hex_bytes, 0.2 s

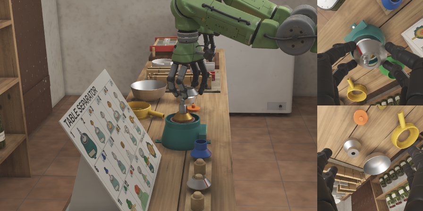R 114 390 1738, -33 94 10, -79 -22 -57, 126, tips 18 -71 146, 18 71 147, -18 71 147, -18 -71 147. L 76 420 1384, 0 100 0, -75 0 -66, 46, tips 19 31 146, 18 -31 146, -18 -31 146, -18 31 146. Base. Camera 594, -1 32 95, 100 3 0

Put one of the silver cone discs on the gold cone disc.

7FB7FF8048008008000068008008008008008008008008008008008006BA7BF7C480280191CC18800800800800800800800800800800800800800800800
